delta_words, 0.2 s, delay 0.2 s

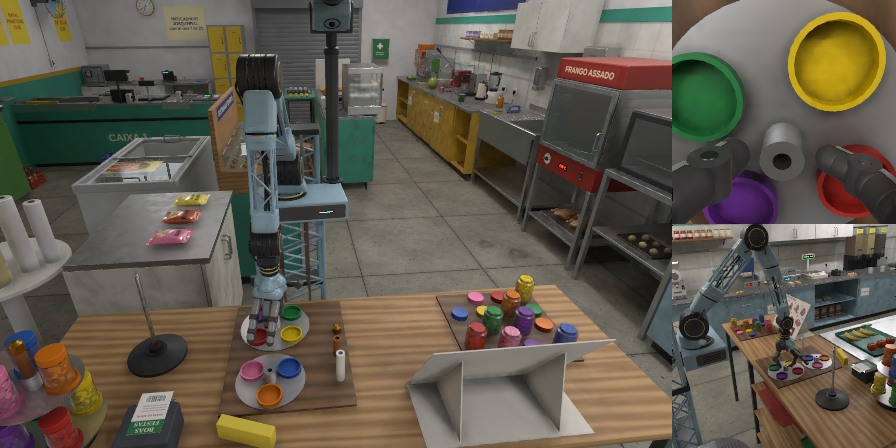R -204 846 1016, 1 100 1, -20 1 -98, 47, tips 0 -37 176, 30 123 157, 0 33 178, -30 123 157. Base. Camera 899, 0 45 89, 100 0 0

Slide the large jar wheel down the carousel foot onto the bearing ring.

R down 2 away 1 tipaway 0 close 3t500503500i500501499m500497500r500501499 B500500500
